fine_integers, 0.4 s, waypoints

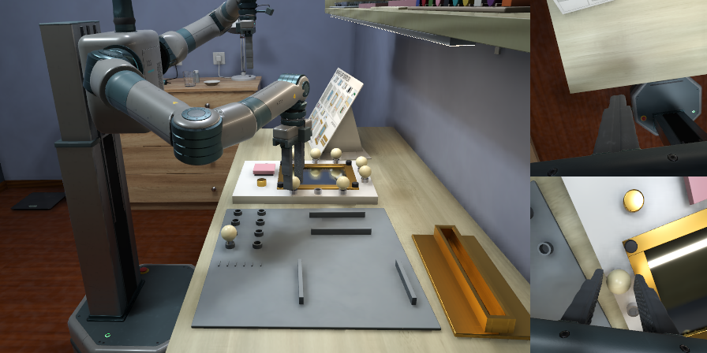R 563 -269 58, 0 0 -100, 52 85 0, 47. L 402 339 302, 0 0 -100, 0 -100 0, 0. Base. Camera 557 -1406 512, -6 93 -36, 100 5 -3
56331,-26904,5767,8473,30236,-42,4668,40235,33900,30171,31384,51,52,0,0,0,0

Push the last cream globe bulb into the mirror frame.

55194,-29025,10193,8468,30265,47,4586,40265,33909,30123,31388,53,42,20,1,-56,-2
